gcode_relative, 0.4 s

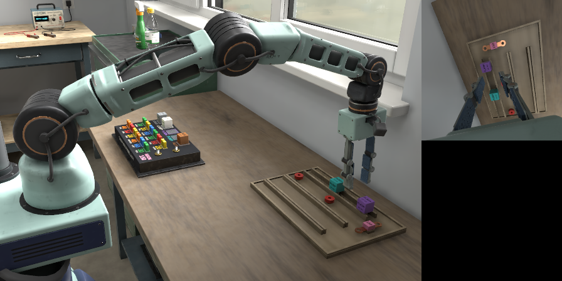R 723 -75 112, 8 -2 -100, -100 1 -8, 43. Base. Camera -15 -785 645, 39 82 -41, 91 -42 0

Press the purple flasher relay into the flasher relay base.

G91 G1 X12.8 Y-18.6 Z-19.8 A0.3 B-0.5 C0.0 S42.8
